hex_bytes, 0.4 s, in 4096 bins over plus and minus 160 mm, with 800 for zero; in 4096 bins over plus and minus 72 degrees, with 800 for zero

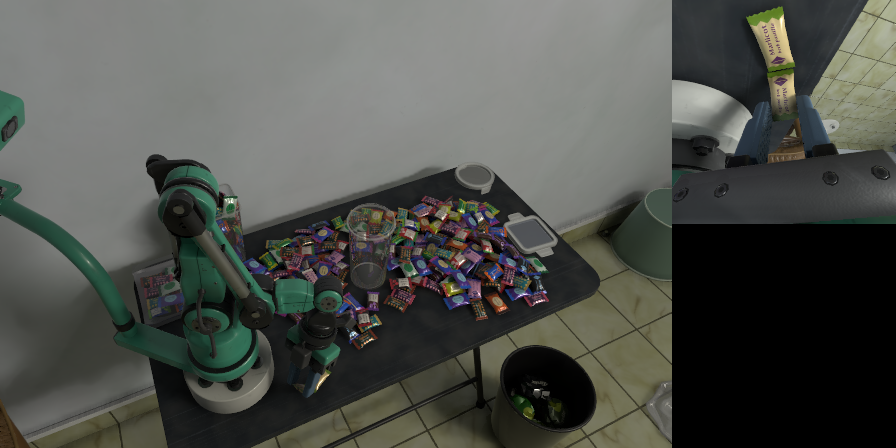R -60 750 374, -25 93 -29, 77 1 -64, 22. Camera 795, -1 72 69, 100 1 0

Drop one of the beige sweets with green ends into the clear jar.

8677887D68AF8109B4FF4
